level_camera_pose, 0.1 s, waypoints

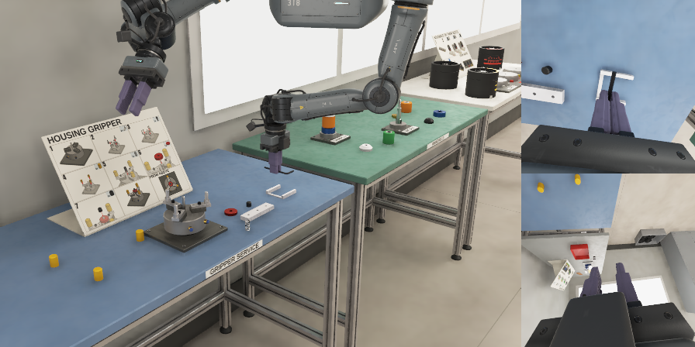R -298 313 1225, -30 73 -62, 90 0 -44, 26. L 40 639 1694, 0 100 0, 64 0 77, 5. Base. Camera 727, 0 36 93, 100 1 0
R425578556470573438590500456026 L510660673500600500564500577005 B500500500

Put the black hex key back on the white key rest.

R425581556470573438590499456026 L510663673500600500563500577001
